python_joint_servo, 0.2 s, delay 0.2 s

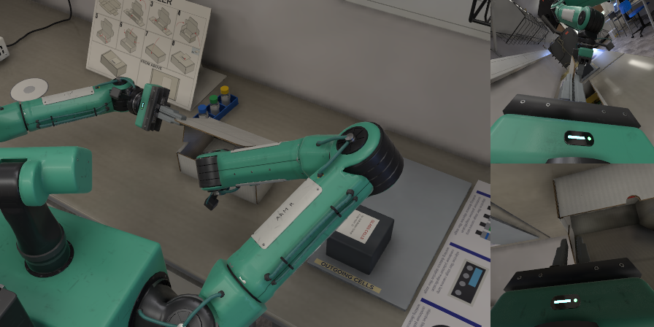R joints 122 30 -126 129 -133 75 119, 580 -140 121, 78 -10 -62, 14 99 2, 18. L joints 78 43 -85 89 -1 61 31, 593 63 192, -26 -96 9, -61 9 -79, 2. Torso joints 480. Base. Camera -341 -573 1177, 62 31 -72, 40 -92 -5
right.servo_j([2.125, 0.530, -2.200, 2.254, -2.322, 1.306, 2.070])
right.gripper.move(0.018)
left.servo_j([1.361, 0.757, -1.478, 1.549, -0.014, 1.056, 0.539])
left.gripper.move(0.002)
torso.move(0.480)
base.move(0.000, 0.000, 0.000)

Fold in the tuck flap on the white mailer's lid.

right.servo_j([2.202, 0.728, -2.199, 2.407, -2.315, 1.342, 1.979])
right.gripper.move(0.023)
left.servo_j([1.359, 0.755, -1.478, 1.546, -0.014, 1.057, 0.537])
left.gripper.move(0.000)
